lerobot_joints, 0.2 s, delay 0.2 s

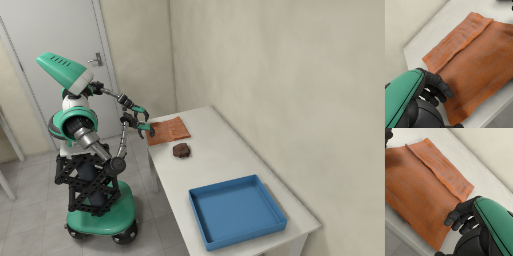R joints 35 36 -49 133 16 -92 52, 415 -65 78, 5 1 -100, 99 15 5, 43, tips 15 18 124, 21 76 126, 4 76 125, -13 77 122, -28 78 109. L joints 53 63 -63 135 34 -72 59, 426 141 79, 5 -1 -100, -98 20 -5, 43, tips 15 -18 125, 21 -76 125, 4 -76 126, -12 -76 122, -27 -78 109. Torso joints 239. Base. Camera 222 -1519 1123, 28 77 -57, 93 -36 -3
{"right_j1.pos": 34.7, "right_j2.pos": 36.1, "right_j3.pos": -48.6, "right_j4.pos": 133.1, "right_j5.pos": 16.1, "right_j6.pos": -92.2, "right_j7.pos": 51.9, "right_grip.pos": 45, "right_thumb_x.pos": 15.0, "right_thumb_y.pos": 17.8, "right_thumb_z.pos": 124.3, "right_index_x.pos": 21.0, "right_index_y.pos": 75.9, "right_index_z.pos": 125.7, "right_middle_x.pos": 3.6, "right_middle_y.pos": 76.4, "right_middle_z.pos": 124.8, "right_ring_x.pos": -13.0, "right_ring_y.pos": 76.6, "right_ring_z.pos": 121.7, "right_little_x.pos": -27.8, "right_little_y.pos": 78.5, "right_little_z.pos": 109.1, "left_j1.pos": 53.1, "left_j2.pos": 62.8, "left_j3.pos": -62.8, "left_j4.pos": 135.2, "left_j5.pos": 34.1, "left_j6.pos": -71.9, "left_j7.pos": 59.4, "left_grip.pos": 45, "left_thumb_x.pos": 15.2, "left_thumb_y.pos": -17.8, "left_thumb_z.pos": 124.7, "left_index_x.pos": 20.9, "left_index_y.pos": -75.8, "left_index_z.pos": 125.4, "left_middle_x.pos": 4.3, "left_middle_y.pos": -76.3, "left_middle_z.pos": 125.6, "left_ring_x.pos": -12.3, "left_ring_y.pos": -75.8, "left_ring_z.pos": 121.6, "left_little_x.pos": -27.4, "left_little_y.pos": -77.9, "left_little_z.pos": 109.2, "t1.pos": 239.0, "forward.pos": 0.0, "left.pos": 0.0, "turn_left.pos": 0.0}

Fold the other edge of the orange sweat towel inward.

{"right_j1.pos": 34.7, "right_j2.pos": 36.0, "right_j3.pos": -48.6, "right_j4.pos": 133.1, "right_j5.pos": 16.2, "right_j6.pos": -92.2, "right_j7.pos": 51.9, "right_grip.pos": 45, "right_thumb_x.pos": 14.8, "right_thumb_y.pos": 17.9, "right_thumb_z.pos": 124.3, "right_index_x.pos": 21.0, "right_index_y.pos": 76.0, "right_index_z.pos": 125.8, "right_middle_x.pos": 4.0, "right_middle_y.pos": 76.2, "right_middle_z.pos": 125.1, "right_ring_x.pos": -12.5, "right_ring_y.pos": 76.9, "right_ring_z.pos": 121.7, "right_little_x.pos": -28.0, "right_little_y.pos": 78.1, "right_little_z.pos": 109.2, "left_j1.pos": 53.1, "left_j2.pos": 62.8, "left_j3.pos": -62.7, "left_j4.pos": 135.2, "left_j5.pos": 34.2, "left_j6.pos": -72.0, "left_j7.pos": 59.4, "left_grip.pos": 45, "left_thumb_x.pos": 15.1, "left_thumb_y.pos": -17.4, "left_thumb_z.pos": 124.5, "left_index_x.pos": 21.0, "left_index_y.pos": -76.5, "left_index_z.pos": 125.0, "left_middle_x.pos": 4.2, "left_middle_y.pos": -76.2, "left_middle_z.pos": 125.6, "left_ring_x.pos": -13.0, "left_ring_y.pos": -76.7, "left_ring_z.pos": 122.1, "left_little_x.pos": -27.3, "left_little_y.pos": -77.9, "left_little_z.pos": 109.2, "t1.pos": 238.9, "forward.pos": 2.2, "left.pos": 0.0, "turn_left.pos": 0.0}
